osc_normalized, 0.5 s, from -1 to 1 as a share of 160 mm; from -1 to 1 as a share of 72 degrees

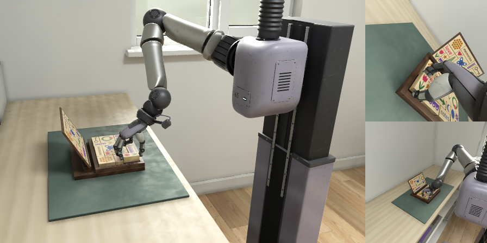R 406 -167 59, 0 0 -100, 99 -10 0, 47, tips 14 10 104, 20 70 105, 5 70 105, -9 35 49. Base. Camera 702 812 580, -41 -84 -37, -90 43 3

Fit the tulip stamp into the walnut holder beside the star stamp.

[0.000, 0.000, 0.000, 0.000, 0.000, 0.000, -0.28, 0.003, -0.060, 0.004, 0.002, 0.041, 0.001, 0.001, 0.033, 0.005, 0.000, 0.000, 0.000, 0.000, 0.000, 0.000]
